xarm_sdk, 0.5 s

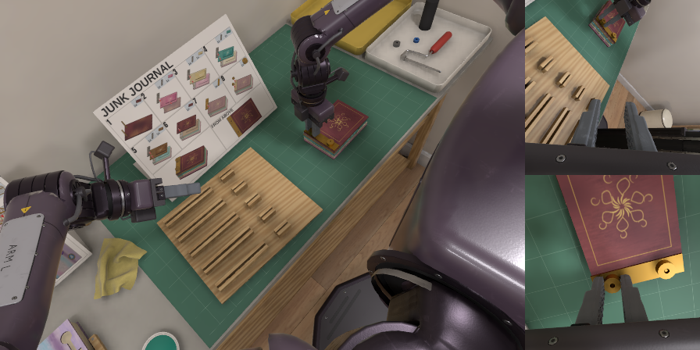R 472 -236 61, 0 0 -100, -97 25 0, 18. L 496 133 250, -32 -76 -57, -71 -21 67, 26. Base. Camera 118 250 831, 41 -33 -85, -77 -63 -13
right.set_servo_cartesian([472.4, -235.9, 60.6, 179.9, 0.0, -104.8])
right.set_gripper_position(137)
left.set_servo_cartesian([495.7, 133.3, 249.6, 130.1, -28.4, -44.4])
left.set_gripper_position(204)
base.move(0.0, 0.0, 0.0)

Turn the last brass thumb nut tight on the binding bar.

right.set_servo_cartesian([472.6, -235.6, 59.8, 179.8, -0.1, -138.2])
right.set_gripper_position(0)
left.set_servo_cartesian([495.6, 133.2, 249.7, 130.1, -28.5, -44.3])
